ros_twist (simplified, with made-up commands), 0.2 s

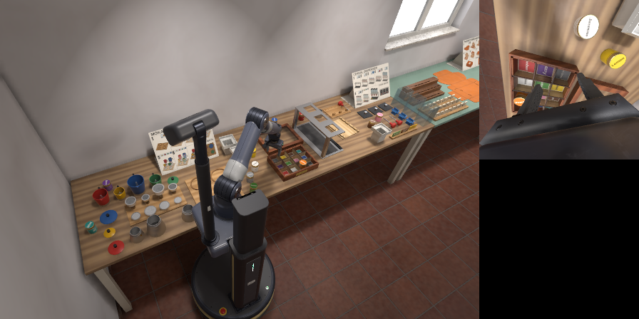R 354 -468 170, 9 -13 -99, 84 55 0, 72. Base. Camera -762 374 1510, 62 -33 -72, -46 -89 1

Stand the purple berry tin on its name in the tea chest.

twist: {linear: {x: 0.113, y: 0.221, z: 0.020}, angular: {x: 0.03, y: 0.01, z: 0.01}}
gripper: {position: 0.072}
cmd_vel: {linear: {x: 0.000, y: 0.000}, angular: {z: 0.00}}
